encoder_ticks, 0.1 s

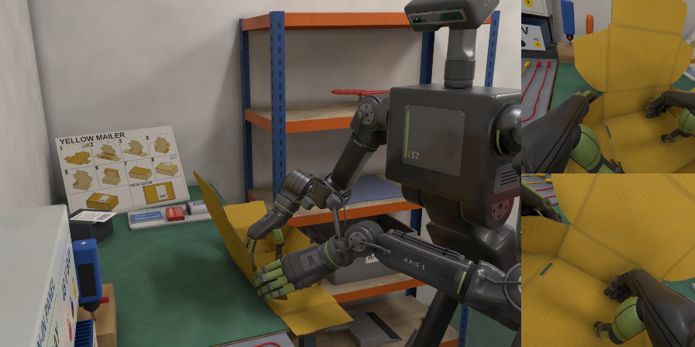R joints 0 32 -15 128 10 -84 46, 405 -236 18, 4 9 -100, 97 -26 2, 47, tips 15 15 124, 21 77 126, 4 77 125, -13 78 122, -27 80 110. L joints 39 24 -64 105 34 -47 74, 427 -96 54, -18 -68 -71, -98 21 4, 96, tips 15 30 111, 19 -127 109, 4 -127 110, -12 -125 110, -29 -120 89. Torso joints 456. Base. Camera 964 691 556, -49 -83 -27, -86 52 -3
2047,2411,1875,3507,2160,1088,2571,47,15,15,124,21,77,126,4,77,125,-13,78,122,-27,80,110,2488,2317,1315,3247,2437,1509,2894,96,15,30,111,19,-127,109,4,-127,110,-12,-125,110,-29,-120,89,456,0,0,2048

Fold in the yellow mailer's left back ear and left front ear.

2044,2410,1875,3493,2170,1097,2569,50,17,17,124,21,77,126,3,88,128,-13,78,122,-27,80,110,2491,2314,1312,3244,2439,1509,2890,96,15,13,120,21,-116,114,4,-122,111,-12,-124,110,-29,-120,89,456,0,0,2048
